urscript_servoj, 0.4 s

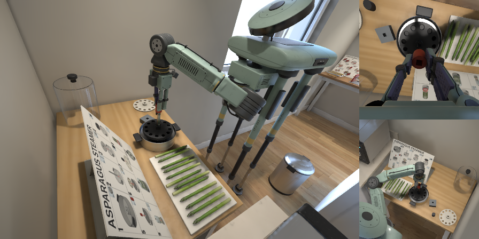R joints -52 111 66 99 -115 -109 -67, 673 -17 1047, 0 1 -100, -20 98 1, 28. Torso joints 604. Base. Camera 925 543 1423, -45 -67 -59, -87 47 12
servoj([-0.9008, 1.9293, 1.1528, 1.7232, -2.0052, -1.9053, -1.1768])
rq_move(196)
set_torso([0.604])
set_base([0.000, 0.000, 0.0000])

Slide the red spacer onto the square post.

servoj([-0.9099, 1.9048, 1.1604, 1.7539, -1.9931, -1.8861, -1.1880])
rq_move(214)
